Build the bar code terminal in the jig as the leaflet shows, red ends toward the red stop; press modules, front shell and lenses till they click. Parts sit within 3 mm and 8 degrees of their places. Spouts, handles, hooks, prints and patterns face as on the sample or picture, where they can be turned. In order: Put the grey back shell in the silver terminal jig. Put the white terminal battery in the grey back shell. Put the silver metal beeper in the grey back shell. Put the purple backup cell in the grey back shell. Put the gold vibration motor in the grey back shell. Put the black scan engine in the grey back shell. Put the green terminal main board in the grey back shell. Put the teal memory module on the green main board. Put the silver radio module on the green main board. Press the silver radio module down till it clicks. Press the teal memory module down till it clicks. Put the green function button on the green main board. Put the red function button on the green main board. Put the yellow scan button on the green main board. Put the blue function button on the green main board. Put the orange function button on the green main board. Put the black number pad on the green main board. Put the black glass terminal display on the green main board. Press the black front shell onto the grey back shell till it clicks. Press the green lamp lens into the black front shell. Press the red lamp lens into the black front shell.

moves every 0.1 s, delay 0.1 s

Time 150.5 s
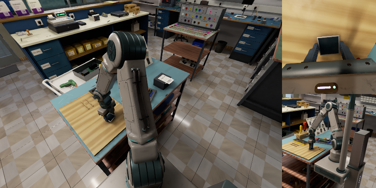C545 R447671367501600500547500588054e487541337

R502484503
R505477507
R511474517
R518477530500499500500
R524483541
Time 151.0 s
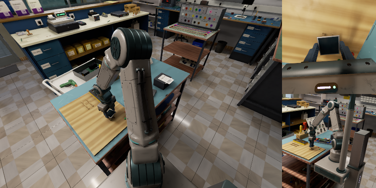C545 R449662370501600500547499588054e492537333

R528490546500499500500
R529494547500498500500e521512518
R529496548
R530498548500499500500
R529498548501498500500
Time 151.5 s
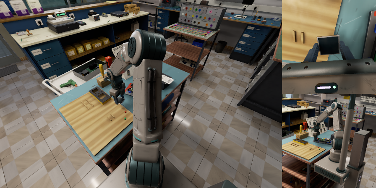C545 R463656394500600500545500589054e503541340

R529498548
R529498547501499500500
R529500546500499500500
R528501546500499500500
R525504541501499500500
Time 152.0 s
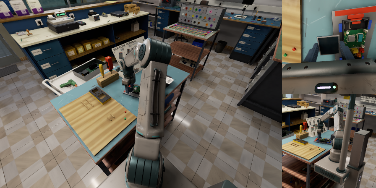C545 R479656419500600500542500591054e511552351

R520507533501499500500e510525518
R514509523e508521514
R509510514e503514509
R503507506
R500503501500499500500
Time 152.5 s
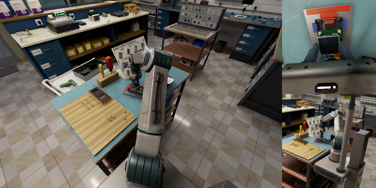C545 R489659435500600500541500591054e515564359

hold
R500500500500500500500
hold
R500501500
R501505500
R501508500
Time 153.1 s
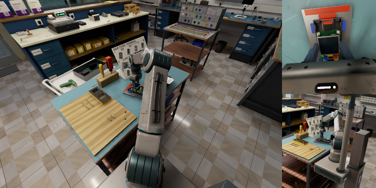C545 R489660436500600500541500591054e515564360

R500508500
R500507499
R500505499
R500503500
R500503500
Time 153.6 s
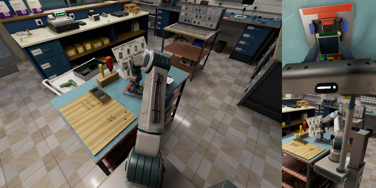C545 R489664435500600500541500591054e515566361

R500503500
R500503500
R500502500
hold
R500502500499500500500
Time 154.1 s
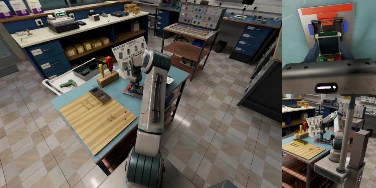C545 R489665436500600500541500591054e515567362

hold
hold
R500502500500500500536
hold
hold
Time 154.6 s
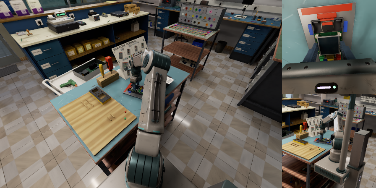C545 R490665436500600500541500591072e514567362

hold
hold
R500498500
R500495500
R500490500
R494484498
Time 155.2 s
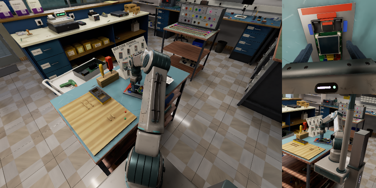C545 R490664436500600499541500591090e514567361

R485478496500502500500
R471477494500504500500
R458483491500505500500
R449490490500506500500
R446494489500507500500
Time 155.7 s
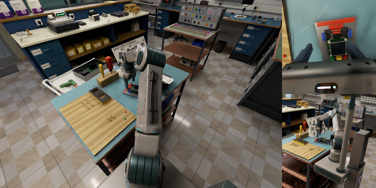C545 R475655433500600500546500589090e508561359

R446496488500507500500
R447498488500507500500
R447499489500507500500e472504501
R447500489500507500500e472507501
R447500489500507500500e469508500
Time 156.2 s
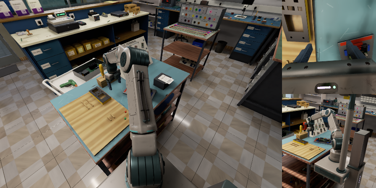C545 R446653427501600500558500582090e492561359

R447501488500507500500e467509499
R450504489500507500500e469511500
R456508491500506500500e472514500
R468509494501504500500
R481510496501502500500
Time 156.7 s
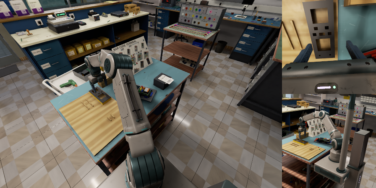C545 R420656421501600500567499574090e475567359

R492508498500501501500
R498505499
R500501500500500500500
hold
hold
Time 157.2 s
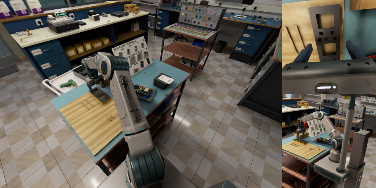C545 R417658421501600500568499573090e471570359

R500507498500500500504
R500514497
R500520497
R500520498
R500519499
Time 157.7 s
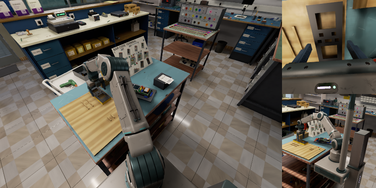C545 R417665420501600500568499573094e471571360

R500516499
R500512500
R500507500
R500504500
hold
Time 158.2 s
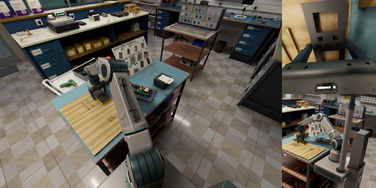C545 R417671420501600500568499573094e470574361

hold
hold
R500499500500500500460
R500499500500500500460
R500500500500500500460
R500500500500500500490
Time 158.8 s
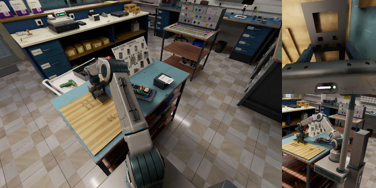C545 R417671420501600500568499573079e470574361

R500500500500500500490
R500500500500500500490
R500497500
R500492500
R502483500500501500500
R505474501500504500500
R513470502500512500500
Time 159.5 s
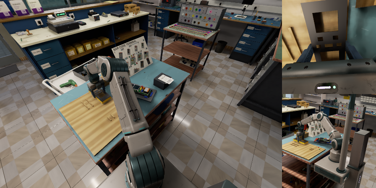C545 R418666420501600500569499572079e470573360

R524473504500524500500
R533479505499533500500
R537486506499537500500e518483494
R538491507500538500500e517486495
R538494507500538500500
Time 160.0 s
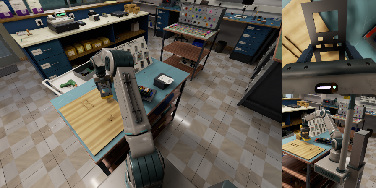C545 R432655422501600500596499528079e477562356

R538496506500538500500
R538497506500538499500
R538498506500538499500
R537499506500538500500
R538499507500538500500
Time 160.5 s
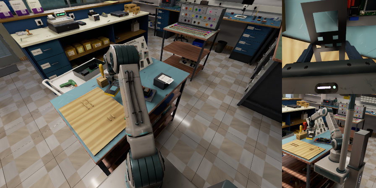C545 R453653425501600499591499458079e483556353

R538498507500538500500
R538498507501538500500
R538498506501538499500
R538499506500538499500e510498501
R537499506500538500500
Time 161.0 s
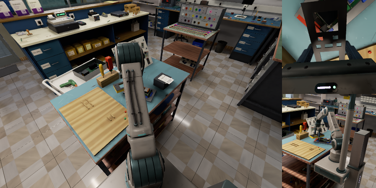C545 R473653428501600500540499408079e487554352

R538501506500537500500
R536502506501536500500
R532504506501533500500
R527506505500528500500
R520508503500520500500
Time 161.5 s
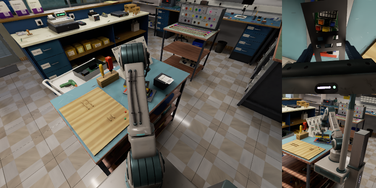C545 R492654432500600500475500403079e491555353

R513509502500512499500
R507507501500506499500
R502503500500502500500
hold
hold
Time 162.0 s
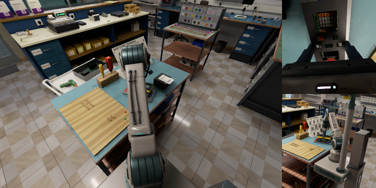C545 R497657432501600500460500408079e492557355

R499500500500500500500
R499501500
R500503500
R501505499499501501500
R501506499
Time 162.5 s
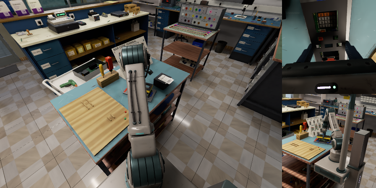C545 R497658432501600499460500409079e492557356

R500508500
R499511500
R499512500
R500512500
R500510499
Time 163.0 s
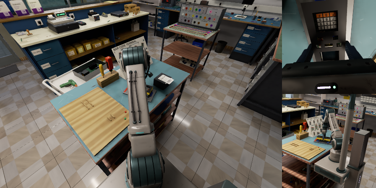C545 R497664432500600499459499409079e492560357

R500507500
R500504500
R500504500
R500503500
hold
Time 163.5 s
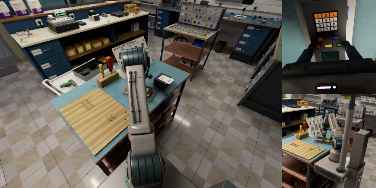C545 R497667432500600499459499409079e492561359

hold
R500505500
R500510499
R500515499
R500520499
R500520499
R500521499
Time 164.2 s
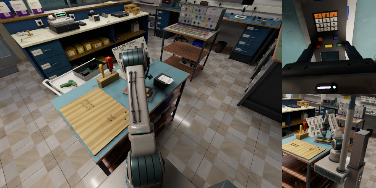C545 R497667433500600499459499409079e492562360

R500522499
R500521499
R500516499
R500511499
R500506499
R500503499
R500502499
